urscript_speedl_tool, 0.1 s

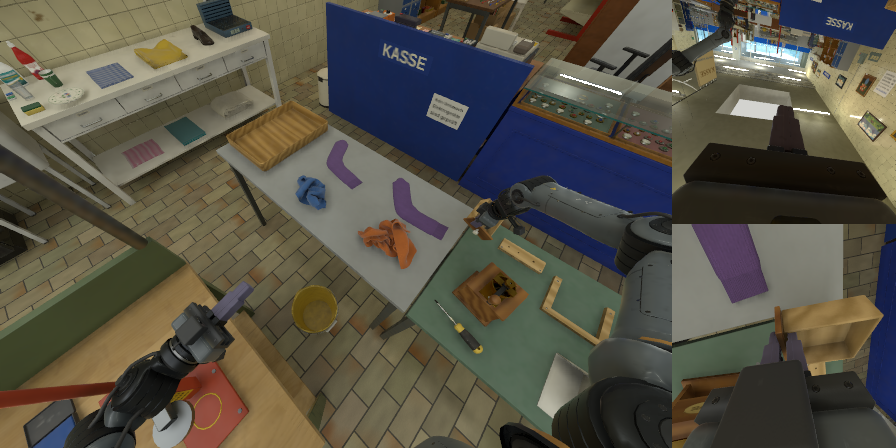R 555 745 470, 5 96 26, 68 -23 70, 12. L -180 444 122, 64 -9 76, -76 0 64, 0. Base. Camera 877, 0 85 53, 100 0 0

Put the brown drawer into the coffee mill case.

speedl(in_tool([0.008, -0.035, 0.006, 0.30, -0.04, 1.30]), a=5) # right
rq_move(255) # right
speedl(in_tool([0.000, 0.000, 0.000, 0.00, 0.00, 0.00]), a=5) # left
rq_move(254) # left
set_base([0.000, 0.000, 0.00])
